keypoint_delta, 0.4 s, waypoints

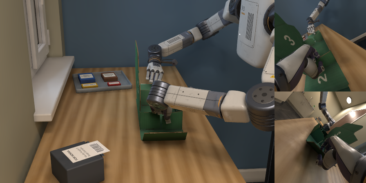R 79 550 1508, -19 86 -48, 16 -45 -88, 7, tips 17 31 106, 18 62 108, 6 43 74, -10 40 66, -21 39 59. L 107 539 1165, 17 95 27, 8 26 -96, 0, tips 18 -37 105, 19 -51 107, 7 -45 63, -10 -43 56, -21 -42 50. Base. Camera 579, 0 35 94, 100 0 0

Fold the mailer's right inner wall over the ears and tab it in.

R498499499501497495499503506t500504500i500492500m500500500r500500500l500500499 L498511498507499501507499501t502481488i504518486m500500500r500500500l500500500 B500500500
